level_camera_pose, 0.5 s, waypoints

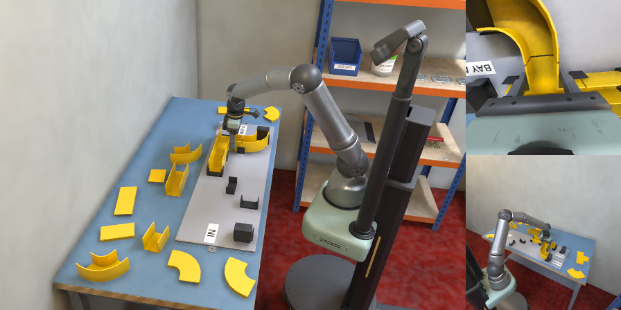R 32 929 1425, -1 100 0, -16 0 -99, 66. Base. Camera 980, 2 58 82, 100 -3 0
R508732606499600500484500401066 B500500500

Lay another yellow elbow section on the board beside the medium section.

R506719605499600500487500401068
